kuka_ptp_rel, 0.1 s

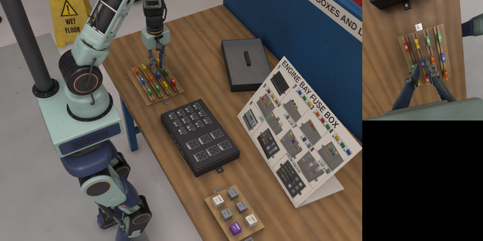R joints 0 33 36 126 -39 32 -25, 356 197 87, 0 0 -100, -100 -1 0, 22. Torso joints 431. Base. Camera -72 -873 1156, 28 56 -78, 89 -45 -1

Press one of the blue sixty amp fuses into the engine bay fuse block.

; hold
